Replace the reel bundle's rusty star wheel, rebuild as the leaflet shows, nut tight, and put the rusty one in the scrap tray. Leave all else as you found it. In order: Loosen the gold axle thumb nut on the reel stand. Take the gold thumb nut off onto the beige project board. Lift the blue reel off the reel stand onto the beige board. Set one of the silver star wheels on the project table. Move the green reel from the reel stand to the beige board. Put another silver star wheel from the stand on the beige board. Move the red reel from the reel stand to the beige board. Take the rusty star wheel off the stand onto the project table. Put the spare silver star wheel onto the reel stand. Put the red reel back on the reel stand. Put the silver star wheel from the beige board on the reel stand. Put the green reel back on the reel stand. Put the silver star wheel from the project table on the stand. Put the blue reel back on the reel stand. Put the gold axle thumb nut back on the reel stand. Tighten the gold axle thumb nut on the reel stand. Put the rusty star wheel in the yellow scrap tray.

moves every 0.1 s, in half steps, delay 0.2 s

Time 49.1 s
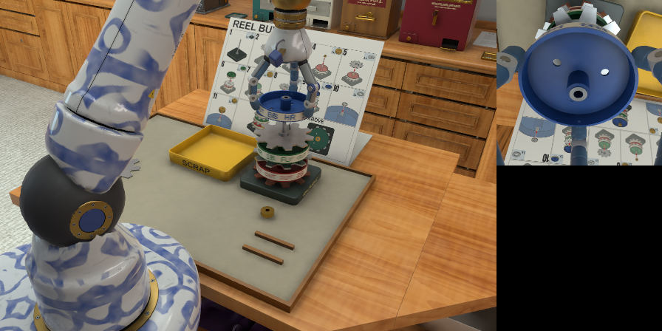C532 R520593461500600501433499575103t500439647i552529647m449529647e487509389

R481498485
R466494473
R450490462
R433488450
R420488442
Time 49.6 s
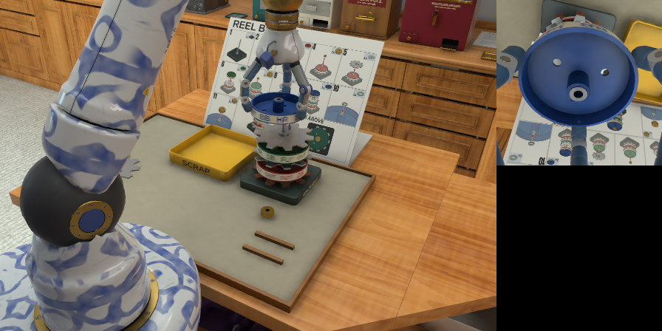C532 R515592457500600501433500574103t500439647i552529647m449529647e484506386

R415494437
R416504437498500501500
R428520446
R442538458498500501500
R464560474
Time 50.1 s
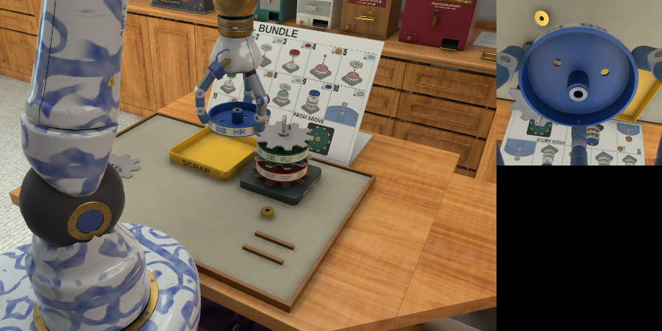C532 R494592441501600501433500575103t500439647i552529647m449529647e468497373

R483578487
R494594496
R500602500
R500604500
R500598500
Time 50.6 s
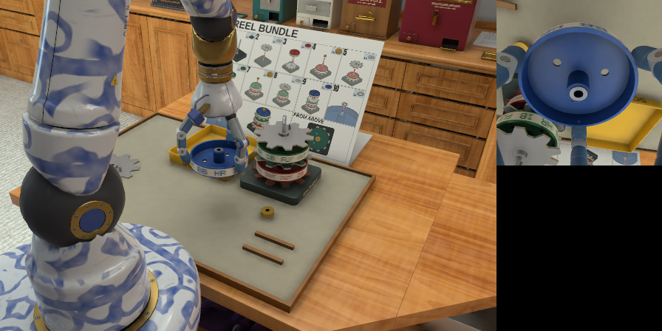C532 R488612436501600500433500575103t500439647i552529647m449529647e468497375

R500582500
R500564500i485493500
R499542498
R499526498t500507500i489495500m510495500
R500512500t500502500i496498500m503498500
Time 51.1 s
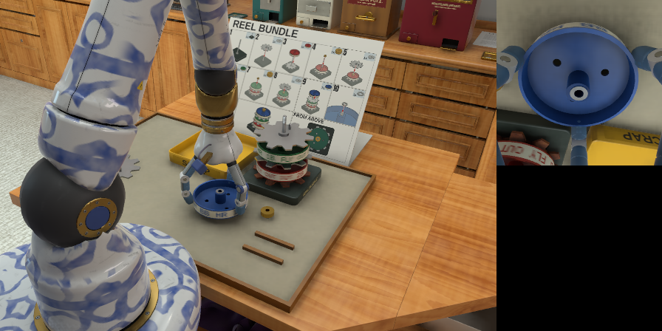C532 R487634436500600500434500575103t500439647i552529647m449529647e479505389

Rt500499500i501500500m499500500
Rt500499500m499501500
Rt500498500i502501500m499501500
R500498500t500498500i502501500m498502500
Rt500495500i505503500m495503500
Rt500495500i506504500m494504500
hold
